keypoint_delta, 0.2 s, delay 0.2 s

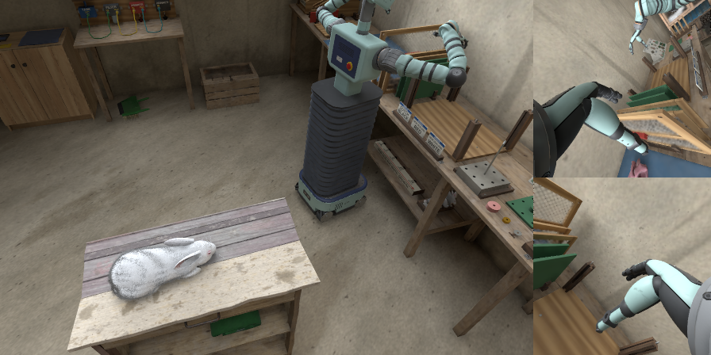R 1027 816 1789, 26 96 13, 85 -29 43, 81, tips 13 -10 103, 18 89 104, 3 90 105. L 711 777 2229, 28 94 -19, -79 34 51, 81, tips 13 10 103, 18 -89 104, 3 -89 105. Base. Camera 1241, 0 71 71, 100 0 0

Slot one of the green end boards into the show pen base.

R504514525509495492472509507t500511501i500488501m500488500 L499500498500500501500500501 B500500500
